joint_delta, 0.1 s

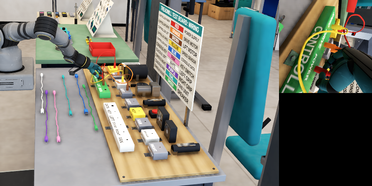R joints 52 69 59 126 11 -47 -129, 532 54 859, 64 -42 -65, 55 84 0, 3, tips 16 27 90, 17 47 92, 5 37 55. Torso joints 578. Base. Camera 203 -1752 1542, 26 89 -38, 96 -26 7

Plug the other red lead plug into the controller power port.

R504482511508516504500497t500515492i502485489m500500499 B500500500
